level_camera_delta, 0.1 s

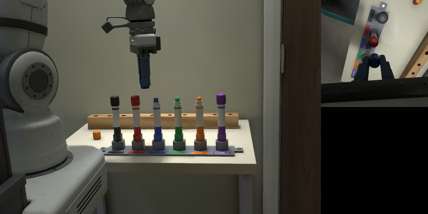R -50 162 1016, 0 100 0, -26 0 97, 22. Base. Camera 353, -1 23 97, 100 5 0

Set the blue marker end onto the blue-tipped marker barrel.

R524506486500466500494 B500500500
